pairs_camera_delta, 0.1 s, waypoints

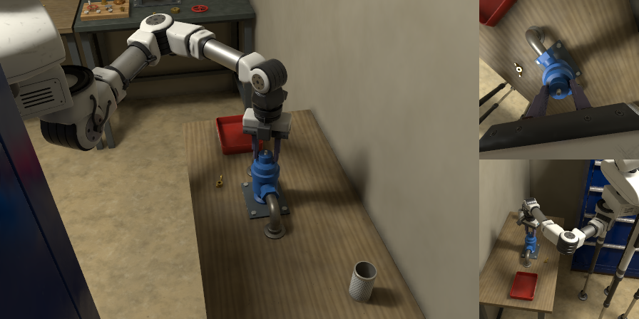R 68 -13 1127, 1 77 63, 97 14 -19, 42. Base. Camera 1662, -1 -77 -63

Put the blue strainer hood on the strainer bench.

position x=-1 y=-1 z=+0 rotation rx=+0.1 ry=+0.4 rz=+0.6 grip=-40 | base forward=+1 left=-1 turn_left=+0.0
